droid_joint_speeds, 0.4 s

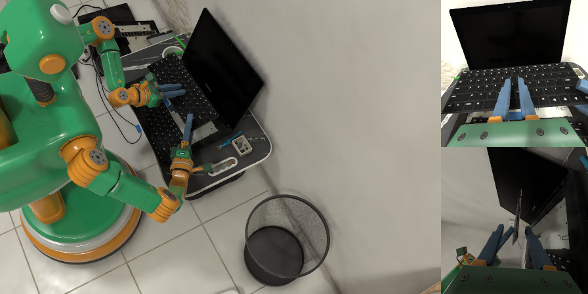R joints 44 36 -109 69 -119 -57 84, 416 -32 366, 60 79 8, 11 1 -99, 47. L joints 69 25 -119 116 -5 -94 -62, 435 87 378, 88 5 -46, 6 -100 1, 15. Torso joints 300. Camera 78 -690 1649, 26 37 -89, 87 -48 6

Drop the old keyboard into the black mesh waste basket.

[0.00, -0.03, 0.01, -0.02, 0.01, 0.02, 0.00, 0.41, 0.00, 0.00, 0.00, 0.00, 0.00, 0.00, 0.00, 0.91, 0.000]
